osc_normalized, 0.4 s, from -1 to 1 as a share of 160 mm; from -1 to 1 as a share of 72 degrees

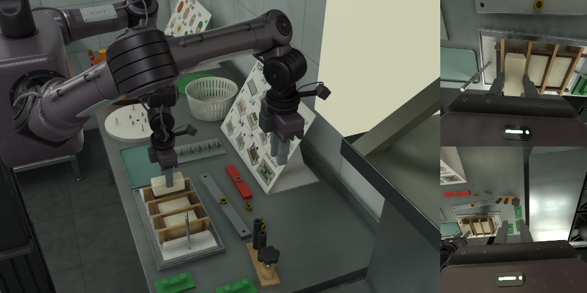R 526 -341 392, 0 1 -100, -1 -100 -1, 24. L 346 2 122, 0 0 -100, 0 -100 0, 40. Base. Camera 124 -1076 1008, 28 77 -58, 94 -35 -2

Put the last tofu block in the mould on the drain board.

[0.000, 0.000, 0.000, 0.000, 0.000, 0.000, 0.57, 0.002, 0.003, -0.059, 0.000, 0.000, 0.000, 0.29, 0.000, 0.000, 0.000]
